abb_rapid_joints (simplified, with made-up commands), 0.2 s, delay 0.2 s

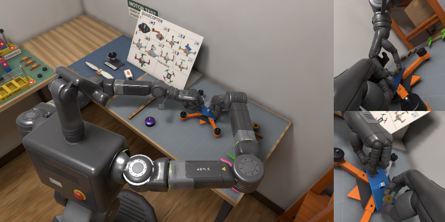R joints 108 70 -97 95 101 -56 -13, 541 -343 41, 0 0 -100, 81 58 0, 13, tips 16 33 124, 23 61 124, 6 61 124, -10 40 63, -21 39 56. L joints 85 1 -84 71 93 -17 -19, 536 -265 34, 16 -58 -80, -21 77 -60, 0, tips 21 -44 80, 17 -51 125, 6 -43 74, -10 -40 66, -22 -38 60. Torso joints 187. Base. Camera -240 -455 935, 59 28 -76, 42 -91 0
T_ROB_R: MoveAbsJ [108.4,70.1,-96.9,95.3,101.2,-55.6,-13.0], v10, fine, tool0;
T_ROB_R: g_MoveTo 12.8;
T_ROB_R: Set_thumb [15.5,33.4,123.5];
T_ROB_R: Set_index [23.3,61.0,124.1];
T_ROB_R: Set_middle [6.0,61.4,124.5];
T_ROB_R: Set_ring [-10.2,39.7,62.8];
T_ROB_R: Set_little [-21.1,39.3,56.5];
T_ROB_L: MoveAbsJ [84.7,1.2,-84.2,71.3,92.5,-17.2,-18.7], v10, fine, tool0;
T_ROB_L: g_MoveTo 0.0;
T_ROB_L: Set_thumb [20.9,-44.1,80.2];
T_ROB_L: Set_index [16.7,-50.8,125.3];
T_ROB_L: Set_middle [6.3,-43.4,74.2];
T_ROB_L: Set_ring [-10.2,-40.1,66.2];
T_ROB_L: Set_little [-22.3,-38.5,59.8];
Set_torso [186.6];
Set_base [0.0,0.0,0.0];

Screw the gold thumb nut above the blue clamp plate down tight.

T_ROB_R: MoveAbsJ [110.7,69.0,-99.3,107.7,67.5,-64.2,49.2], v300, fine, tool0;
T_ROB_R: g_MoveTo 0.0;
T_ROB_R: Set_thumb [18.4,54.4,115.5];
T_ROB_R: Set_index [22.2,54.7,121.7];
T_ROB_R: Set_middle [5.5,50.2,119.8];
T_ROB_R: Set_ring [-10.1,41.0,58.1];
T_ROB_R: Set_little [-21.1,39.8,53.9];
T_ROB_L: MoveAbsJ [83.9,0.6,-84.6,70.3,92.8,-17.7,-19.7], v50, fine, tool0;
T_ROB_L: Set_thumb [21.2,-43.8,80.4];
T_ROB_L: Set_index [16.7,-48.9,124.3];
T_ROB_L: Set_middle [6.3,-43.5,74.8];
T_ROB_L: Set_ring [-10.2,-39.8,66.6];
T_ROB_L: Set_little [-22.2,-38.4,60.1];
Set_base [0.0,0.1,0.0];
